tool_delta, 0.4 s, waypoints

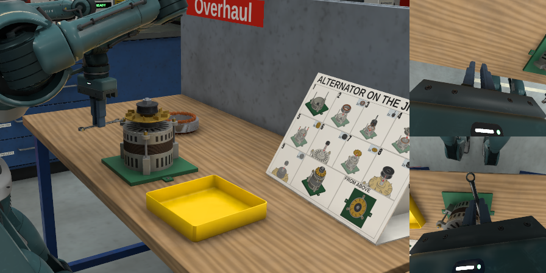R -275 408 1363, 0 100 0, -73 0 68, 9. L -368 349 1693, 0 100 0, 52 0 -86, 14. Base. Camera 547, 0 31 95, 100 -1 0

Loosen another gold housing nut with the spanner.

R526457435500500483491 L500500500 B500500500
